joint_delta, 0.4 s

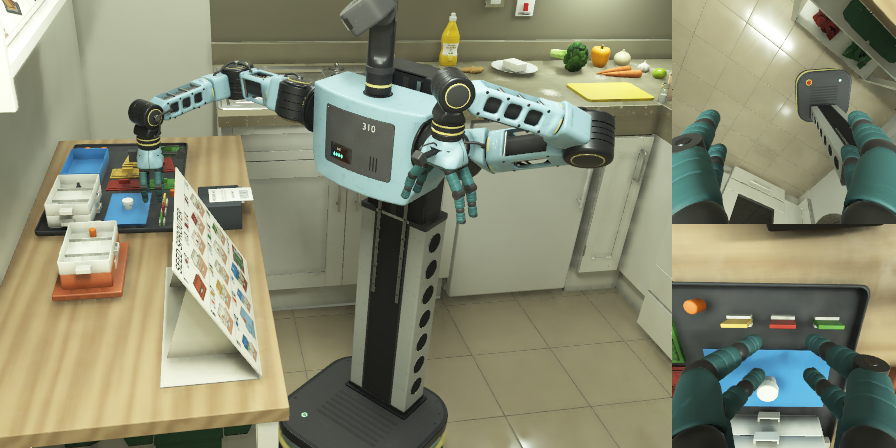R joints 104 108 -110 110 -97 85 133, 318 -523 70, 0 0 -100, 65 76 0, 38, tips 19 -27 131, 19 27 131, -19 27 131, -19 -27 131. L joints 34 111 7 132 -47 107 -51, 259 309 325, 0 0 -100, -8 -100 0, 112, tips 19 66 131, 19 -66 131, -19 -66 131, -19 66 131. Torso joints 703. Base. Camera 1303 894 927, -68 -54 -49, -64 77 4

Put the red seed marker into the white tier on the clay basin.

R495508497506497495513501t500500500i500500500m500500501r500500501 L501500500500500500500500 B500500500
